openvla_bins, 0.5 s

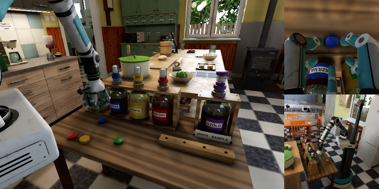R -240 59 827, 3 92 40, -22 -38 90, 65, tips 0 -41 146, 39 -13 146, 24 33 147, -24 33 147, -39 -13 146. Base. Camera 491, -3 -92 -40

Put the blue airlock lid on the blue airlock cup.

131 157 150 128 128 128 106 128 128 128 128 128 128 128 128 128 128 128 128 128 128 128 128 128 128
